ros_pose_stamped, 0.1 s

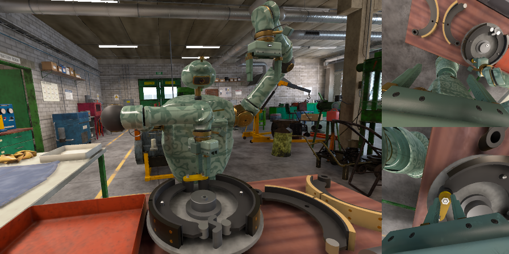R 417 -44 108, 0 -1 -100, 85 53 0, 26. L 408 194 437, 0 0 -100, 17 -98 0, 110. Base. Camera 1017 -167 358, -98 14 -14, 14 99 -4
right_pose: {position: {x: 0.4170, y: -0.0442, z: 0.1085}, orientation: {x: 0.482, y: 0.876, z: -0.003, w: 0.002}}
right_gripper: {position: 0.0264}
left_pose: {position: {x: 0.4075, y: 0.1941, z: 0.4371}, orientation: {x: 0.996, y: 0.087, z: -0.002, w: 0.002}}
left_gripper: {position: 0.1100}
base: {forward: 0.0000, left: 0.0000, turn_left: 0.000}

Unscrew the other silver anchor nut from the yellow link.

right_pose: {position: {x: 0.4167, y: -0.0437, z: 0.1080}, orientation: {x: 0.641, y: 0.768, z: -0.003, w: 0.001}}
left_pose: {position: {x: 0.4077, y: 0.1941, z: 0.4370}, orientation: {x: 0.996, y: 0.087, z: -0.002, w: 0.002}}
base: {forward: 0.0001, left: 0.0000, turn_left: 0.000}
